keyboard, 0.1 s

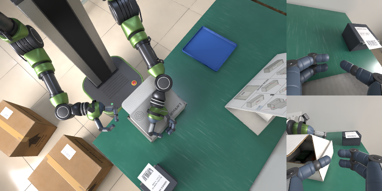R -197 723 118, 84 17 -51, -52 1 -85, 14, tips 0 -16 129, 12 15 130, -12 16 130. L 18 762 70, 27 61 -74, -85 -20 -48, 22, tips 0 20 129, 12 -19 130, -12 -19 130. Base. Camera 846, -10 94 32, 99 11 0

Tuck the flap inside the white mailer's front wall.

R> a1 r5 w2 k3 q2 j5 x7 thumb 0 2 0 index 0 -2 0 middle 0 -1 0 L> x1
